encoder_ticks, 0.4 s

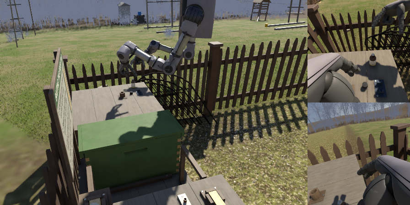R joints 0 -1 107 41 -65 11, 489 -111 169, 0 74 -67, 100 3 3, 96, tips 15 -12 123, 26 104 125, 5 106 125, -11 40 66, -27 38 59. L joints 17 0 102 32 -109 -16, 460 164 189, -42 -16 -89, -74 63 24, 96, tips 15 12 123, 26 -104 125, 5 -106 125, -11 -40 66, -27 -38 60. Torso joints 606. Base. Camera -13 1659 783, 18 -87 -47, -98 -20 -1
2046,2039,3269,2520,1303,2177,96,15,-12,123,26,104,125,5,106,125,-11,40,66,-27,38,59,2245,2046,3205,2413,810,1863,96,15,12,123,26,-104,125,5,-106,125,-11,-40,66,-27,-38,60,606,0,0,2048

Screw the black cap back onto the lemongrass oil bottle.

2045,2037,3269,2519,1303,2176,96,15,-12,123,26,105,125,5,106,126,-11,40,67,-27,38,59,2244,2048,3207,2416,811,1864,96,15,12,123,26,-106,125,5,-107,125,-11,-40,66,-27,-38,60,606,4,-17,2034
